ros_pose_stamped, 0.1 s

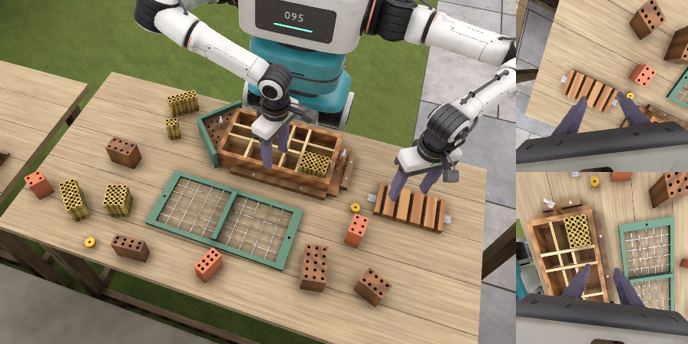R 389 37 116, 2 4 -100, 95 -32 0, 56. L 397 384 131, 0 0 -100, 55 -83 0, 74. Base. Camera 1034 201 1029, -53 -17 -83, -32 95 1
right_pose: {position: {x: 0.3893, y: 0.0370, z: 0.1165}, orientation: {x: -0.812, y: -0.583, z: -0.019, w: 0.012}}
right_gripper: {position: 0.0562}
left_pose: {position: {x: 0.3966, y: 0.3839, z: 0.1311}, orientation: {x: -0.957, y: -0.290, z: 0.001, w: 0.002}}
left_gripper: {position: 0.0735}
base: {forward: 0.0000, left: 0.0000, turn_left: 0.000}

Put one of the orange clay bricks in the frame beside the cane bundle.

right_pose: {position: {x: 0.4130, y: -0.0185, z: 0.1165}, orientation: {x: -0.860, y: -0.510, z: -0.027, w: 0.017}}
left_pose: {position: {x: 0.4260, y: 0.3559, z: 0.1261}, orientation: {x: -0.911, y: -0.412, z: 0.001, w: -0.003}}
